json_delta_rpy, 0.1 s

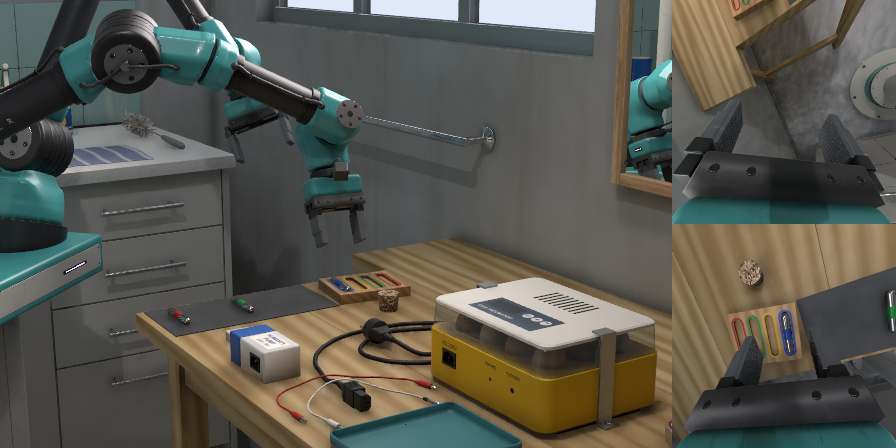R 725 50 105, 27 -32 -91, -77 -64 0, 59. L 494 285 213, 41 -29 -87, -91 -24 -35, 94. Camera 1294 -1741 591, -30 92 -24, 95 30 -1

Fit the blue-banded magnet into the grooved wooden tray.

{"right": {"position": {"x": -1.3, "y": 1.0, "z": 6.4}, "grip": 1.00}}
